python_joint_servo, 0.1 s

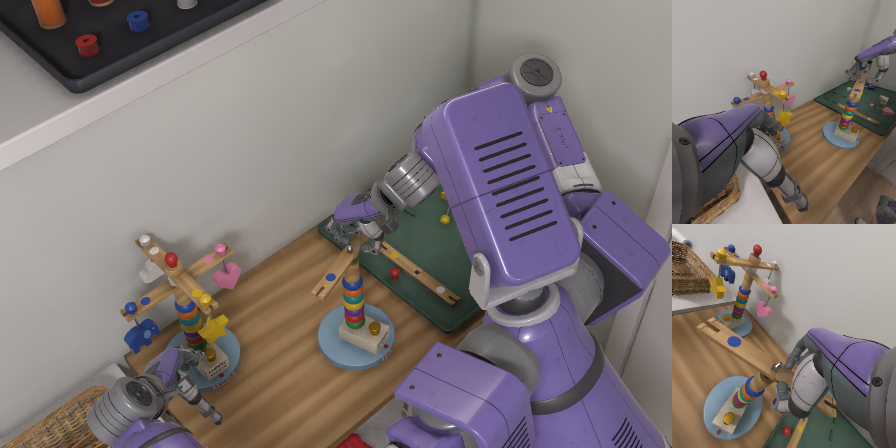R joints 138 42 -99 131 73 -76 84, 423 -55 251, -2 2 -100, 98 19 -1, 12, tips 18 28 107, 18 65 108, 7 45 63, -10 42 56. L joints 99 86 -64 98 127 -73 -9, 423 323 267, -25 -43 -87, -87 50 0, 96, tips 15 12 123, 21 -106 124, 4 -106 125, -13 -107 122. Torso joints 461. Base. Camera -219 680 1344, 47 -50 -72, -77 -63 -6
right.servo_j([2.403, 0.729, -1.735, 2.295, 1.277, -1.321, 1.459])
right.gripper.move(0.012)
right.move_thumb(0.018, 0.028, 0.107)
right.move_index(0.018, 0.065, 0.108)
right.move_middle(0.007, 0.045, 0.063)
right.move_ring(-0.010, 0.042, 0.056)
left.servo_j([1.725, 1.496, -1.123, 1.714, 2.214, -1.270, -0.162])
left.gripper.move(0.096)
left.move_thumb(0.015, 0.012, 0.123)
left.move_index(0.021, -0.106, 0.124)
left.move_middle(0.004, -0.106, 0.125)
left.move_ring(-0.013, -0.107, 0.122)
torso.move(0.461)
base.move(0.000, 0.000, 0.000)

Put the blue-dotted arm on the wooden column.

right.servo_j([2.380, 0.728, -1.750, 2.307, 1.239, -1.315, 1.477])
right.gripper.move(0.000)
right.move_thumb(0.019, 0.043, 0.100)
right.move_index(0.021, 0.050, 0.100)
right.move_ring(-0.010, 0.042, 0.057)
